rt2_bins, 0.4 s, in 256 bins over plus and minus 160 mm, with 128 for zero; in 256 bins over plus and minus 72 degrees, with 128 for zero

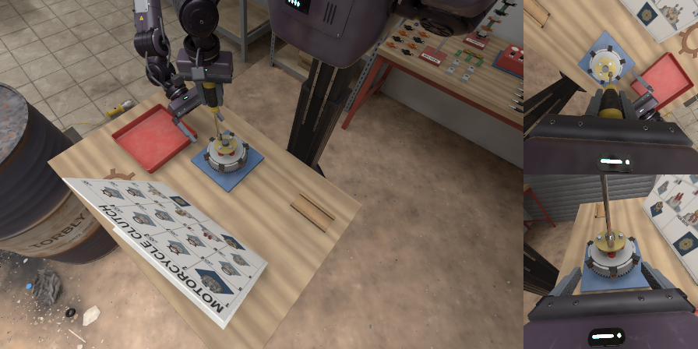R 337 -178 936, 1 84 -54, 100 -1 0, 110. L 343 -115 1104, 0 -1 -100, 62 -78 0, 29. Base. Camera 611 255 1539, -38 -28 -88, -65 76 4

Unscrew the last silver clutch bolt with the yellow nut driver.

0 128 128 128 128 128 128 0 127 129 128 128 128 215 254 128 128 128
